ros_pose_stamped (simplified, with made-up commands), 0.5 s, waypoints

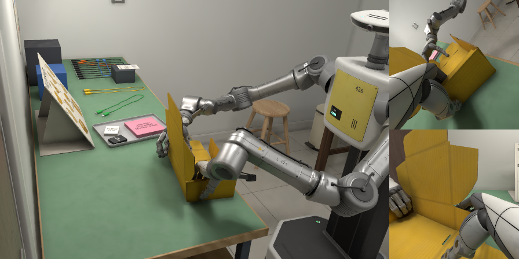R 749 -93 835, 2 71 -70, 95 21 24, 97, tips 10 -3 134, 25 111 135, 7 110 135, -11 111 131. L 744 146 825, 21 -12 -97, 12 99 -10, 4, tips 17 -41 132, 24 -61 133, 7 -61 134, -11 -63 130. Base. Camera 1107 1010 1510, -31 -84 -44, -95 32 7
right_pose: {position: {x: 0.7492, y: -0.0932, z: 0.8349}, orientation: {x: -0.542, y: -0.746, z: -0.319, w: 0.218}}
right_gripper: {position: 0.0968}
right_thumb: {thumb_x: 0.0099, thumb_y: -0.0026, thumb_z: 0.1343}
right_index: {index_x: 0.0249, index_y: 0.1108, index_z: 0.1353}
right_middle: {middle_x: 0.0068, middle_y: 0.1100, middle_z: 0.1354}
right_ring: {ring_x: -0.0112, ring_y: 0.1109, ring_z: 0.1313}
left_pose: {position: {x: 0.7442, y: 0.1462, z: 0.8253}, orientation: {x: 0.052, y: 0.991, z: -0.056, w: 0.111}}
left_gripper: {position: 0.0039}
left_thumb: {thumb_x: 0.0171, thumb_y: -0.0406, thumb_z: 0.1322}
left_index: {index_x: 0.0245, index_y: -0.0608, index_z: 0.1333}
left_middle: {middle_x: 0.0069, middle_y: -0.0605, middle_z: 0.1337}
left_ring: {ring_x: -0.0112, ring_y: -0.0630, ring_z: 0.1298}
base: {forward: 0.0000, left: 0.0000, turn_left: 0.000}

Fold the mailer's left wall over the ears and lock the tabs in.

right_pose: {position: {x: 0.7494, y: -0.0920, z: 0.8293}, orientation: {x: -0.539, y: -0.750, z: -0.321, w: 0.209}}
right_gripper: {position: 0.0984}
right_thumb: {thumb_x: 0.0100, thumb_y: -0.0044, thumb_z: 0.1336}
right_index: {index_x: 0.0254, index_y: 0.1119, index_z: 0.1349}
right_middle: {middle_x: 0.0068, middle_y: 0.1102, middle_z: 0.1354}
right_ring: {ring_x: -0.0112, ring_y: 0.1109, ring_z: 0.1312}
left_pose: {position: {x: 0.7426, y: 0.1436, z: 0.8270}, orientation: {x: 0.052, y: 0.972, z: -0.048, w: 0.225}}
left_gripper: {position: 0.0001}
left_thumb: {thumb_x: 0.0081, thumb_y: -0.0657, thumb_z: 0.1212}
left_index: {index_x: 0.0228, index_y: -0.0512, index_z: 0.1290}
left_middle: {middle_x: 0.0058, middle_y: -0.0526, middle_z: 0.1299}
left_ring: {ring_x: -0.0112, ring_y: -0.0614, ring_z: 0.1298}
base: {forward: 0.0000, left: 0.0000, turn_left: -0.001}
